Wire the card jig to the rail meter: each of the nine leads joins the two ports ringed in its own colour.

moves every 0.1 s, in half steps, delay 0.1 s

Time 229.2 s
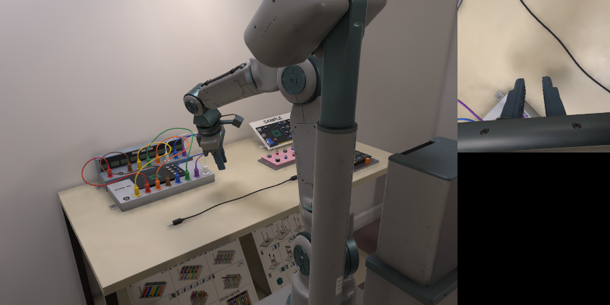C523 R494617507522594526490529405022e540538431

R579500522496480467500
R577502523496480467500
R577502523496478467500
R577504523495478469500
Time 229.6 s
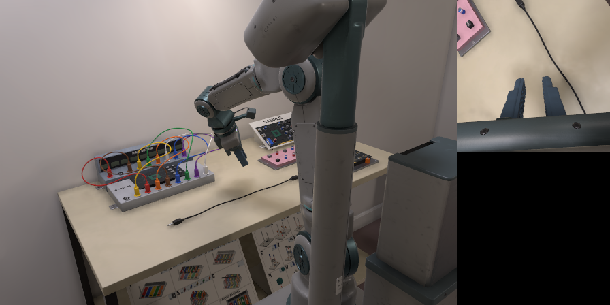C523 R511617512540587528512525404022e541538432

R577506523495478469500
R576510525497480468500
R574514524497478468500
R572518523497478468500
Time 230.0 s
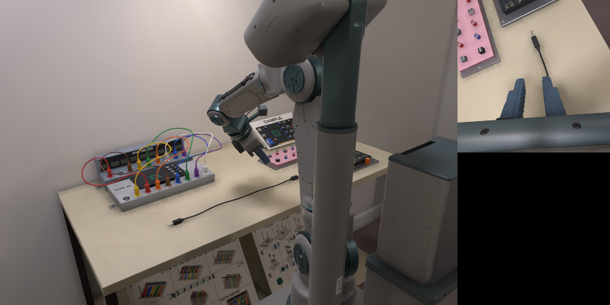C523 R528619518554577532532517407022e541538433

R572522523497478468500
R561530521497480468500
R544540516499480469500
R525538509499484478500
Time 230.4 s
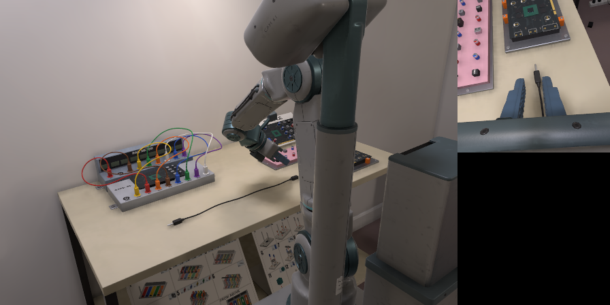C523 R543623522565564540549505413022e542538436

R510520503499492490500
hold
hold
R515528511501502498500
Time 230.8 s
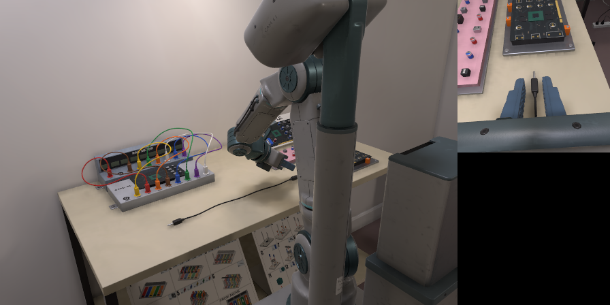C523 R546628524568557545555499417022e541539439

R530552520502504497500
R527554518501504498500e499516550
R512532507
R503516502
